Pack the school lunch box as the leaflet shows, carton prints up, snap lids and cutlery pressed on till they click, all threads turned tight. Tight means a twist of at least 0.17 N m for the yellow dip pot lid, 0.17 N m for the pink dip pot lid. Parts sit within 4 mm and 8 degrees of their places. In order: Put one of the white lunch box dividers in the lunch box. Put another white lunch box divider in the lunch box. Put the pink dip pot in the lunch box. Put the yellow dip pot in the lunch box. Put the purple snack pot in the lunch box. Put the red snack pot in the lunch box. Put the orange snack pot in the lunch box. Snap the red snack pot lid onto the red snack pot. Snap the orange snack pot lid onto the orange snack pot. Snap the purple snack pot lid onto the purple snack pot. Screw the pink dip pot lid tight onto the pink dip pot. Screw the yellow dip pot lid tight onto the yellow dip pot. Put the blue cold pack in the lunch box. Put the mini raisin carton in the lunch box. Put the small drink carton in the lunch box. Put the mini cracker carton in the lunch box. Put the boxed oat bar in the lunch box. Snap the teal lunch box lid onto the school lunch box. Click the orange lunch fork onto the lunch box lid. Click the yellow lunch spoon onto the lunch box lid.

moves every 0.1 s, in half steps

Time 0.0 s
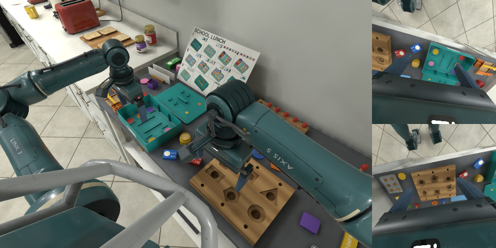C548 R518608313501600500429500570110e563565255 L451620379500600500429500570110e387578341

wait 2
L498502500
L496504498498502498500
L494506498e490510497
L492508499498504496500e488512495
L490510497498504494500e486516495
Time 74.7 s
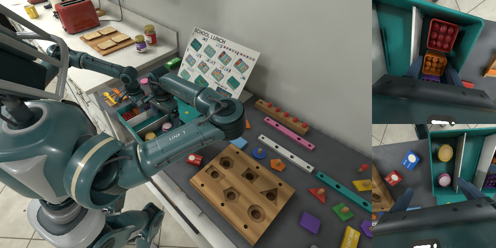C548 R476651395500600500424500565110e523588338 L436674434500600500436500577052e364605448

hold
hold
hold
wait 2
L500482500
L500460500
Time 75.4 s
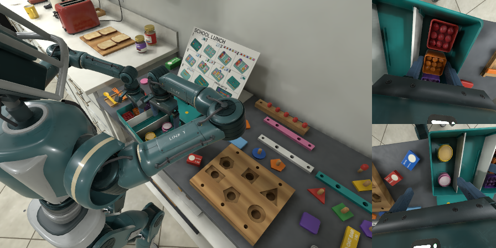C548 R476651395500600500424500565110e523588338 L436673434500600500436500577052e364604448

L500444500
L499440508
L495458546500504500500
L492480589500508500500
L487492611498508502500
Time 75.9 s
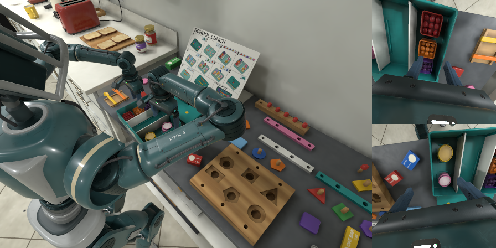C548 R476651395500600500424500565110e523588338 L436661440501600500438500578052e361600448

L488496615500508502500
L487502613502508500500
L489512605502508500500
L493528573
L497538538
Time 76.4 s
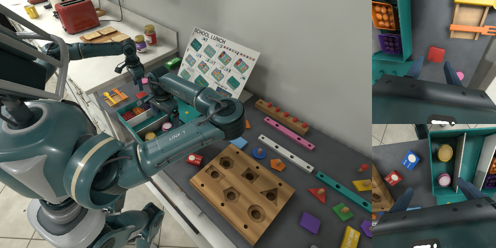C548 R476651395500600500424500565110e523588338 L432663470500600499443500582052e361603449

L499528516
Le504496500
hold
hold
hold
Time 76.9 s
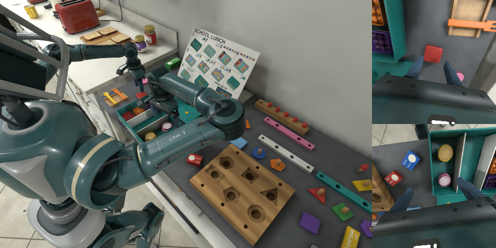C548 R476651395500600500424500565110e523589338 L432666473500600500443500582052e361604449

hold
L502522498500502500517
L504542496
L504550498
L502546500
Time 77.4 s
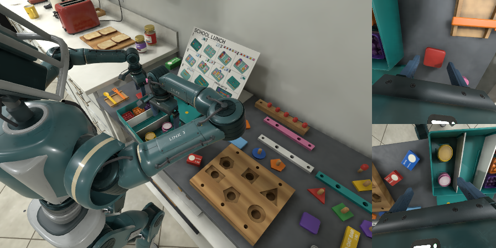C548 R476651395500600500424500565110e523589338 L433673472500600500444500583069e362608449

L500538500
L500528500
L500514500
hold
hold
L500500500500500498474
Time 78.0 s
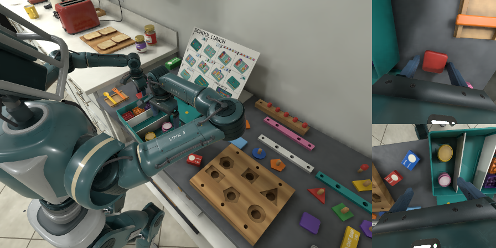C548 R476651395500600500424500565110e523589338 L433680472500600500444500583069e363611449

hold
hold
hold
hold
hold
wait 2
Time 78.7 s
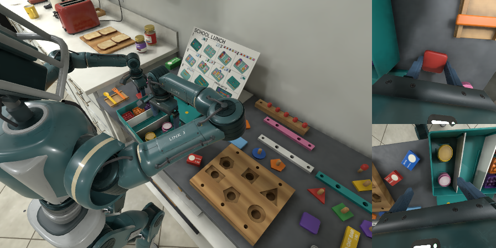C548 R476651395500600500424500565110e523589338 L433680472501600500444500583052e363611449

L500480500
L500458500
L500440500
L500432496e496464500
L496430472e486456499
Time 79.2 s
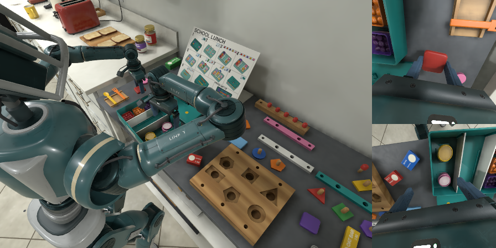C548 R476651395500600500424500565110e523588338 L433666471501600500444500583052e361605449

L490434443500498502500
L484460411498494502500
L483486393498492500500
L480504385498492500500
L480506385498492500500
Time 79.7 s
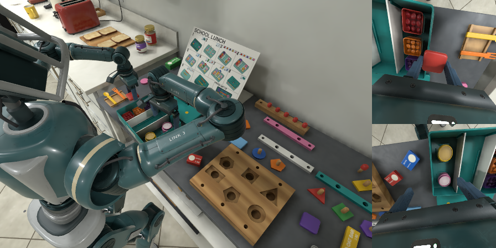C548 R476651395500600500424500565110e523589338 L428660445500600500440500580052e354600449

L481508389498492500500e494494500
L483508399498492500500e502492500
L489508421e508494499
L493506448500496500500
L496502474500498500500
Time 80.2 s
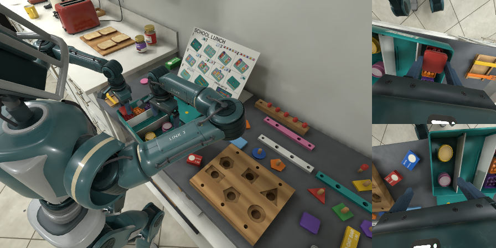C548 R476651395500600500424500565110e523588338 L425661424500600500435500576052e354598449

hold
hold
hold
hold
L504520498501502512500
L508536497501502522500
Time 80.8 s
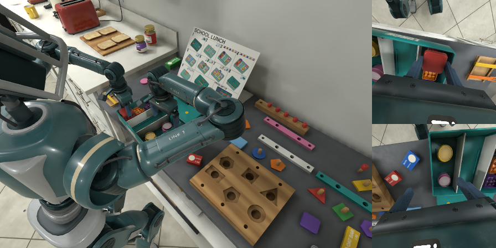C548 R475651395500600500424500565110e523588338 L425664424494600500436496577052e357599449

L506534498501502518500
L502520500
L498510500
L500506500
L498504500
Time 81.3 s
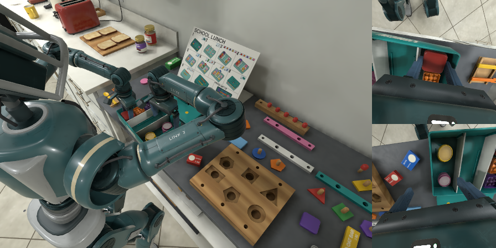C548 R476651395500600500424500565110e523588338 L426669424489599501437493577052e362601448

L496502500
L494500500
L494500500
L496502500500500494500
L496504500499500490500
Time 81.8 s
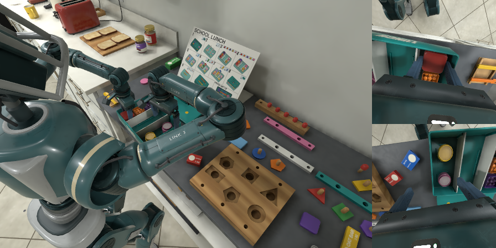C548 R476651395500600500424500565110e523588338 L425669424491600501437494577052e360601449

L498506498497500486500
L500508498497500486500
L500512498
L500518498
L500522498
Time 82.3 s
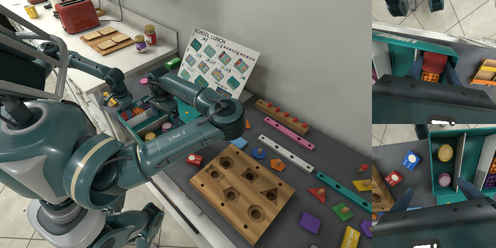C548 R475651395500600500424500565110e523588338 L425669424499600501436498577052e356602449

L500526498
L500528498
L498530498
hold
hold
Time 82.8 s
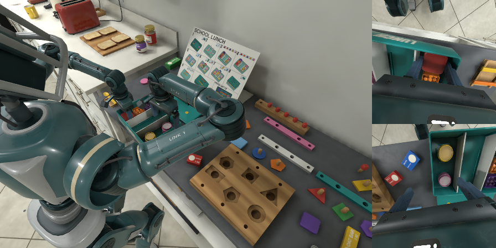C548 R476651395500600500424500565110e523588338 L425671424500600501436499577052e356603449

hold
hold
L498508498500500502510
L498504498500500502506
L500498500
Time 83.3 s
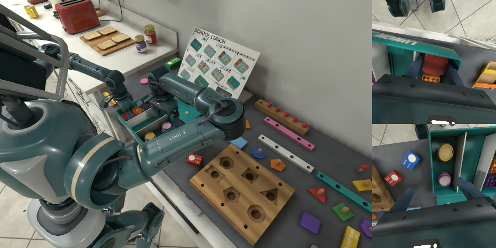C548 R476651395500600500424500565110e523588338 L425672424501600500436500577058e355604449

hold
hold
hold
hold
hold
R530504506500508498460 L500486500
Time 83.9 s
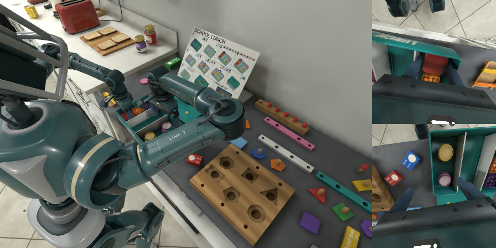C548 R476651395500600500424500565110e523588338 L425671424500600500436500577058e355604449

R563506514502518496460 L500470500
R592508520504526496460 L502458500
R612510525504530494500 L496452506500498500500e492470497
R622510526504534494500 L473460540500482500500
R624510528503534492464 L447472574500464500500
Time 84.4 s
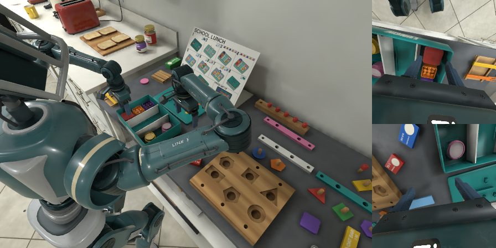C548 R500653400504600502441501581096e526592331 L423661427500600500432500574058e351598448

R624510528503534492500e503506492 L430478595498456500500
R624510528503534492500e500504502 L426478599500454502500
R624510528503534492500e499506510 L427478601500452502500
R624512526503534492500 L428478599500452502500
R624510528505534492500 L430478595500454500500
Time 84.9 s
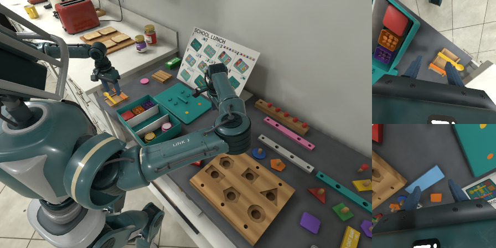C548 R534656407511599502470502595069e526594332 L403655453500600499408500538058e329598444

R622512528505534492500 L436478586502458500500
R616522526503530492500 L450484567502468502500
R604534525503524492500 L467490546500478502500
R571544517502514494500 L485496523
R537544510 L496498506502496500500
